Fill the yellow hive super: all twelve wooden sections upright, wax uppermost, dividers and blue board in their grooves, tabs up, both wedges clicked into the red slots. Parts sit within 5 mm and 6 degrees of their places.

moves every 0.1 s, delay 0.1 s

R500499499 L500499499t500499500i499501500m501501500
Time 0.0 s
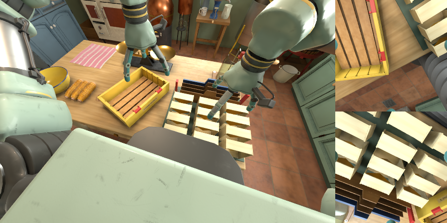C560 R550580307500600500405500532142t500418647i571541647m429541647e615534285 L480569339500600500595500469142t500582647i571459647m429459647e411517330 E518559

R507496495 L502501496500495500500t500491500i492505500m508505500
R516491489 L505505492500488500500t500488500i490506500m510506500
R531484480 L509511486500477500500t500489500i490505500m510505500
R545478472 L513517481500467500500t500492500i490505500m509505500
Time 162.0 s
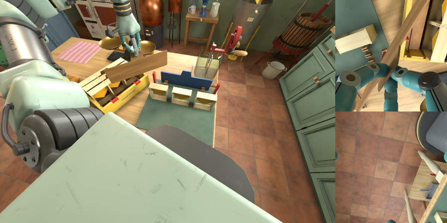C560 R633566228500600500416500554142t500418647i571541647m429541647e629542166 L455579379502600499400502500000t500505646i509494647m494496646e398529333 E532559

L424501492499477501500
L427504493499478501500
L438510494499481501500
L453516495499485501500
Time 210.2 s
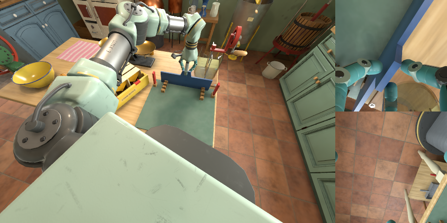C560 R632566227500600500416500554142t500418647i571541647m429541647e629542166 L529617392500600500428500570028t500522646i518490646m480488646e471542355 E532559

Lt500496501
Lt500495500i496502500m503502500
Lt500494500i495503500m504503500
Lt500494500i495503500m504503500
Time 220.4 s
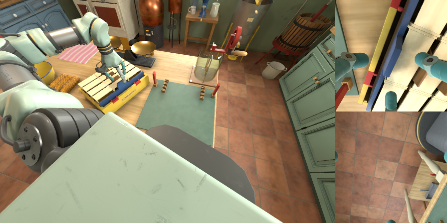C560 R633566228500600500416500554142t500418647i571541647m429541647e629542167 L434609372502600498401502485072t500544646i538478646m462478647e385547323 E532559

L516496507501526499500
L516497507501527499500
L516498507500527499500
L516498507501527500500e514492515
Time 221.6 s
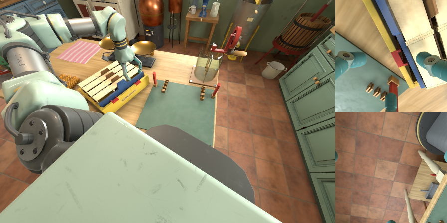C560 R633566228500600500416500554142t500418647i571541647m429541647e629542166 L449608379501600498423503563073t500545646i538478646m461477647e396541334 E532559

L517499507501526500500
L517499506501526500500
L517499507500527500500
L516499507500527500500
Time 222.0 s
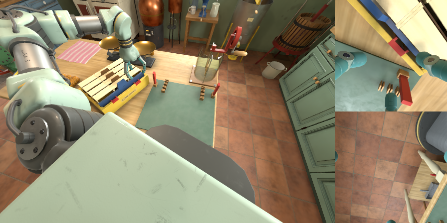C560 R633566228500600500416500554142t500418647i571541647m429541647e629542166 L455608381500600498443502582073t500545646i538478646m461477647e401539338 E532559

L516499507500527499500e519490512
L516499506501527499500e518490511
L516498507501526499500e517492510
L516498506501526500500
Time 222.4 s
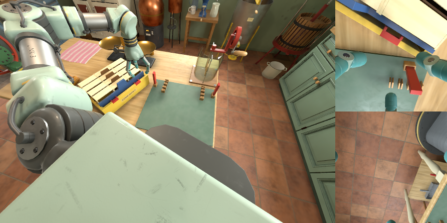C560 R633566228500600500416500554142t500418647i571541647m429541647e629542166 L460608383500600498468502595073t500545646i538478646m461477647e406536341 E532559

L516498507501526500500
L516499507501527500500
L516499507501527499500
L516499507500527499500
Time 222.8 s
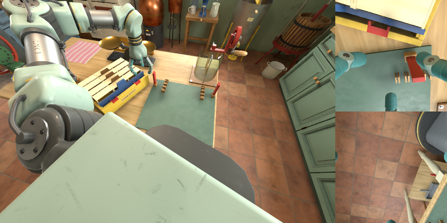C560 R633566228500600500416500554142t500418647i571541647m429541647e629542166 L465608386500600499499501600073t500545646i538478646m461477647e411535344 E532559

L516499507500526500500
L516499507501526500500
L516499507501526500500
L516500507501527499500
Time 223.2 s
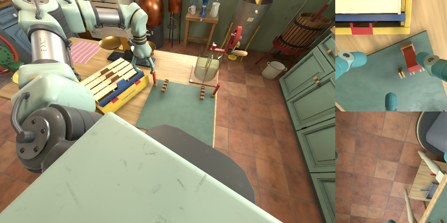C560 R633566228500600500416500554142t500418647i571541647m429541647e629542166 L470608388500600499523501597073t500545646i538478646m461477647e416534346 E532559

L516500506500527499500
L516501506500527499500
L516502507501526500500
L516502507501525500500
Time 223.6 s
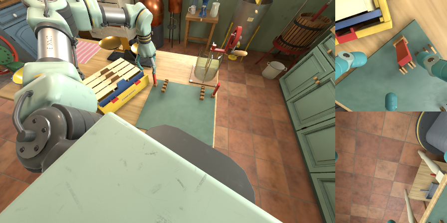C560 R633566228500600500416500554142t500418647i571541647m429541647e629542166 L475609390500600499552501585073t500545646i538478646m461477647e421533349 E532559

L513504506501522500500
L510505504500517500500
L505505502500511500500
hold
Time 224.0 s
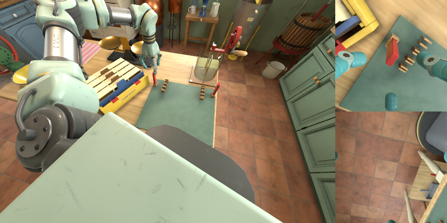C560 R632566227500600500416500554142t500418647i571541647m429541647e629542166 L479610392500600500567501574073t500545646i538478646m461477647e425534350 E532559

hold
hold
hold
L500501499t500496500i497502500m504502500
L500504499t500488500i490506500m510506500
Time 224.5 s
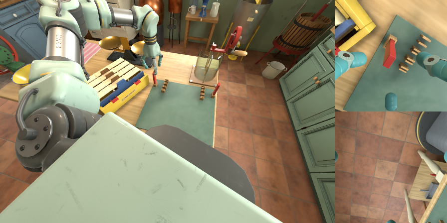C560 R632566227500600500416500554142t500418647i571541647m429541647e629542166 L479611392500600500570501572073t500545646i538478646m461477647e425534350 E532559

L500506499t500488500i490506500m510506500
L499508499t500488500i490506500m510506500
L499511500t500498500i499500500m502501500
L499514500t500495499i494503499m507504498
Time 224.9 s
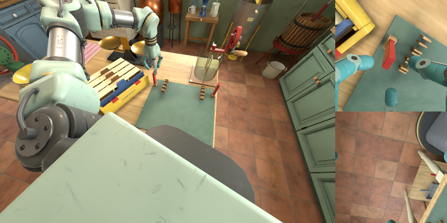C560 R632566227500600500416500554142t500418647i571541647m429541647e629542166 L479613392499600500570501572047t500531646i528484646m472484647e426535351 E532559

L500517500501500499500t500497500i497501500m503502500
L500517499t500496500i496502500m504502500
L499513499t500497501i497502501m502501501
L499507499t500495499i493504498m507504498
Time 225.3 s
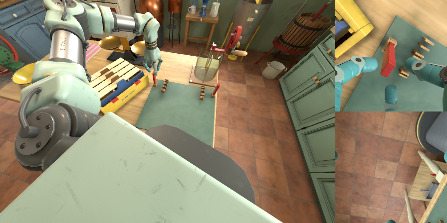C560 R632566227500600500416500554142t500418647i571541647m429541647e629542166 L480618392500600500570500572040t500527646i524486646m476486646e426538351 E532559

L499503499500500500500t500499500i498501500m501501500
hold
Li502499501
hold
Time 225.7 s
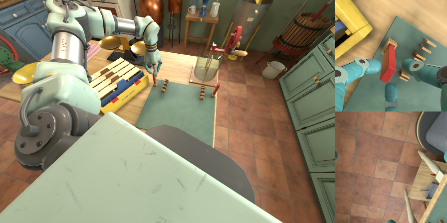C560 R632566227500600500416500554142t500418647i571541647m429541647e629542166 L479620392500600500570500572035t500526646i522487646m478487646e426538351 E532559

Lt500496500i497502500m503502500
Lt500488500i490506500m510506500
hold
Lt500498499i497502499m503502499
Lt500499499i497502498m503502498
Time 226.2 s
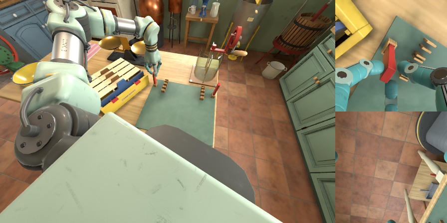C560 R632566227500600500416500554142t500418647i571541647m429541647e629542166 L479620392500600500570500572017t500516647i515491647m485492647e426538351 E532559

Lm502500499
L499496499t500497499i497502499m503501499
L498486498500499500500t500498500e501490499
L496473497500496500500
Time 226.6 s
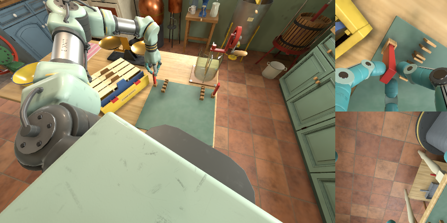C560 R632566227500600500416500554142t500418647i571541647m429541647e629542166 L479619392500600500570500572017t500516646i515492646m486492646e426538351 E532559

L492461493500490500500i497502499
L487454490500483500500m501500500
L483457487500478500500
L480463485500475500500
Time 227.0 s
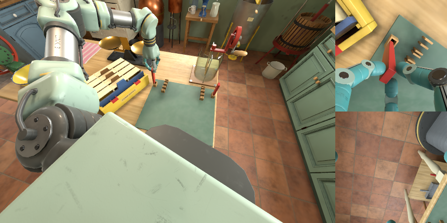C560 R632566227500600500416500554142t500418647i571541647m429541647e629542166 L477609391500600500562500579016t500516646i515491646m487493646e421532348 E532559

L479472485500474500500
L479478485500474500500
L480482485499474500500
L480485485499474500500
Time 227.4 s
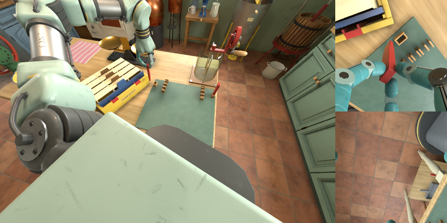C560 R633566227500600500416500554142t500418647i571541647m429541647e629542166 L471600387500600501539499592016t500516646i515491646m487493646e414530345 E532559

L480487484499474500500
L480489484500474500500
L479491484500474501500
L479492485500474501500
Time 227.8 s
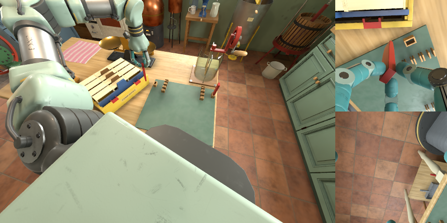C560 R633566228500600500416500554142t500418647i571541647m429541647e629542166 L465596382500600500509500600016t500516646i515491646m487493646e407531341 E532559

L480493485500474501500
L480493485500474500500
L480494484500473500500
L480495484500474500500
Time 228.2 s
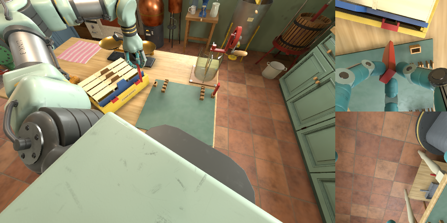C560 R633566228500600500416500554142t500418647i571541647m429541647e629542166 L459595377500600500482500598016t500516646i515491646m487493646e401533337 E532559

L480496484500474500500
L480496485500474500500
L480496485500474500500
L480496485500473500500
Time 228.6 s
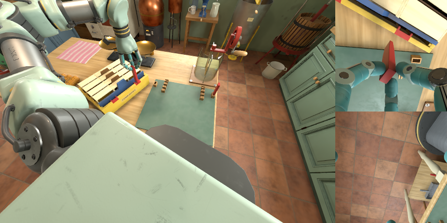C560 R633566228500600500416500554142t500418647i571541647m429541647e629542166 L454594373500600501459499591016t500516646i515491646m487493646e395536333 E532559

L479497484499473500500
L480496484500474500500
L480496485500474500500
L480496485500474500500
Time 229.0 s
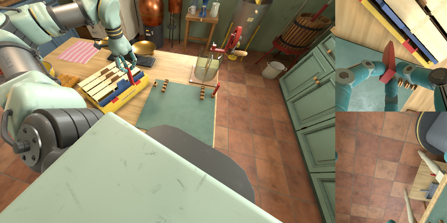C560 R633566228500600500416500554142t500418647i571541647m429541647e629542166 L447593369500600500433500574016t500516646i515491646m487493646e390540328 E532559

L480497485500474500500
L480497485500474501500
L480496484499474501500
L480496484499474500500
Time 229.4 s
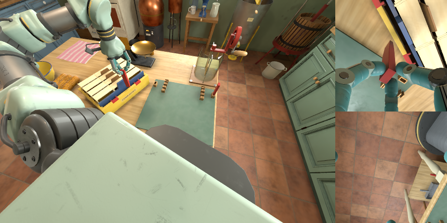C560 R633566228500600500416500554142t500418647i571541647m429541647e629542167 L441592364500600500415499553016t500516646i515491646m487493646e385545323 E532559

L480496484500474500500
L480497484500474500500
L480496485500473500500
L480496485500473500500
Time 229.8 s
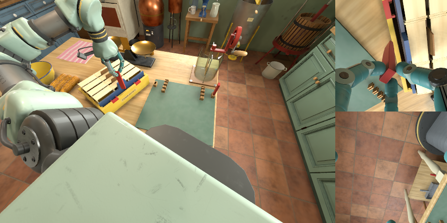C560 R633566228500600500416500554142t500418647i571541647m429541647e629542167 L436592361500600500405500532016t500516646i515491646m487493646e381549318 E532559

L480496485500474500500
L480497484500474501500
L480497484500474501500
L480496484500474500500
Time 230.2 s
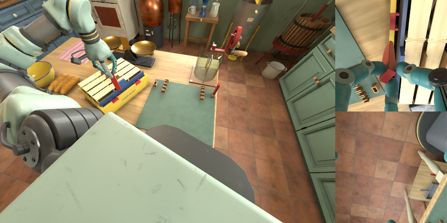C560 R633566228500600500416500554142t500418647i571541647m429541647e630542167 L430591356500600500400500504016t500516646i515491646m487493646e378554313 E532559

L480496484500474500500
L480496485500474500500e490507481
L482497487499477500500e491502483
L485498489499481500500e492499485
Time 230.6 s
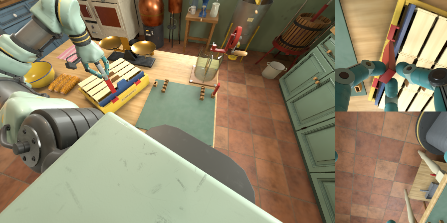C560 R633566228500600500416500554142t500418647i571541647m429541647e630542167 L424590352500600500403500477016t500516646i515491646m487493646e375557307 E532559

L490503492499487500500e495499490
L494507495e496500492
L498507497e498500496
L499505499e498498497
